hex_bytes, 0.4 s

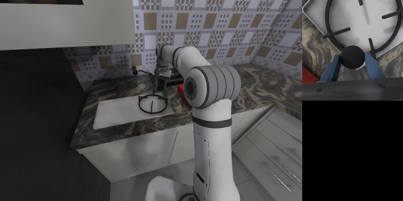R 63 362 577, -1 100 0, -95 -1 32, 46. Camera 479, 0 64 77, 100 0 0

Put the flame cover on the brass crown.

5F33F27DC800800800ACB
